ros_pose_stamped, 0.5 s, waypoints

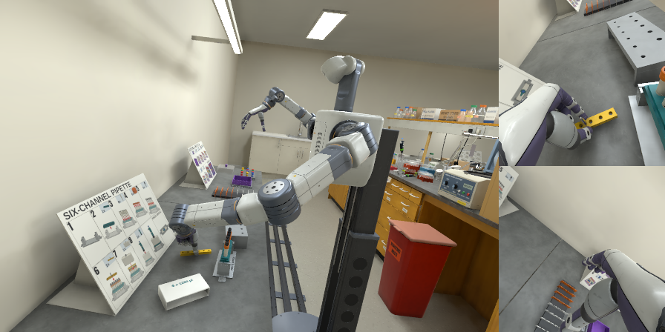R 376 -409 462, 0 0 -100, 100 0 0, 96, tips 15 -12 123, 21 106 124, 4 106 125, -13 107 122, -28 104 102. L 561 157 27, -27 -10 -96, -35 94 0, 4, tips 15 -32 124, 16 -57 125, 7 -44 69, -9 -40 61, -21 -40 55. Base. Camera 434 1026 565, -4 -98 -22, -99 2 12
right_pose: {position: {x: 0.3764, y: -0.4090, z: 0.4617}, orientation: {x: -0.707, y: -0.707, z: 0.000, w: 0.000}}
right_gripper: {position: 0.0960}
right_thumb: {thumb_x: 0.0149, thumb_y: -0.0120, thumb_z: 0.1231}
right_index: {index_x: 0.0211, index_y: 0.1056, index_z: 0.1242}
right_middle: {middle_x: 0.0039, middle_y: 0.1063, middle_z: 0.1253}
right_ring: {ring_x: -0.0126, ring_y: 0.1067, ring_z: 0.1216}
right_little: {little_x: -0.0282, little_y: 0.1044, little_z: 0.1022}
left_pose: {position: {x: 0.5613, y: 0.1571, z: 0.0265}, orientation: {x: 0.175, y: -0.974, z: 0.027, w: 0.145}}
left_gripper: {position: 0.0038}
left_thumb: {thumb_x: 0.0152, thumb_y: -0.0317, thumb_z: 0.1245}
left_index: {index_x: 0.0161, index_y: -0.0570, index_z: 0.1254}
left_middle: {middle_x: 0.0065, middle_y: -0.0440, middle_z: 0.0687}
left_ring: {ring_x: -0.0094, ring_y: -0.0403, ring_z: 0.0610}
left_little: {little_x: -0.0207, little_y: -0.0399, little_z: 0.0551}
base: {forward: 0.0000, left: 0.0000, turn_left: 0.000}

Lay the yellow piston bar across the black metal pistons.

right_pose: {position: {x: 0.3759, y: -0.4089, z: 0.4621}, orientation: {x: -0.707, y: -0.707, z: 0.000, w: 0.000}}
left_pose: {position: {x: 0.5464, y: 0.1619, z: 0.1277}, orientation: {x: 0.245, y: -0.959, z: 0.037, w: 0.140}}
left_gripper: {position: 0.0000}
left_thumb: {thumb_x: 0.0162, thumb_y: -0.0426, thumb_z: 0.1216}
left_index: {index_x: 0.0168, index_y: -0.0488, index_z: 0.1227}
left_middle: {middle_x: 0.0066, middle_y: -0.0442, middle_z: 0.0638}
left_ring: {ring_x: -0.0104, ring_y: -0.0412, ring_z: 0.0573}
left_little: {little_x: -0.0210, little_y: -0.0407, little_z: 0.0517}
